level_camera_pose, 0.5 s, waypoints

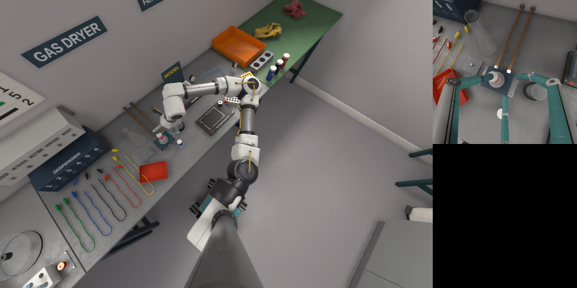R -304 754 379, -46 88 12, 72 29 63, 61, tips 0 -37 200, 32 18 199, -32 18 199. Camera 890, 0 93 36, 100 0 0
R424689345454588512572529563061t500500500i500500500m500500500

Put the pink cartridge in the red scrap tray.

R417698338441579515567537564048t500507499i495497501m505497501
